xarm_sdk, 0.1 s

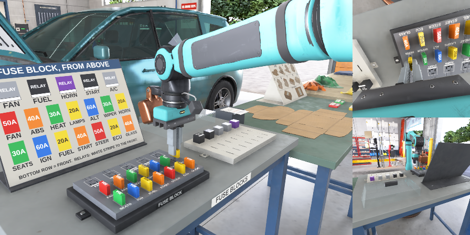R 483 -184 67, 0 0 -100, 19 98 0, 8. Camera 123 389 354, 51 -81 -28, -85 -53 1
arm.set_servo_cartesian([482.7, -184.1, 67.0, 180.0, -0.1, 169.3])
arm.set_gripper_position(59)

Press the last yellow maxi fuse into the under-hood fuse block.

arm.set_servo_cartesian([482.5, -184.2, 51.8, 180.0, -0.1, 169.3])
arm.set_gripper_position(0)
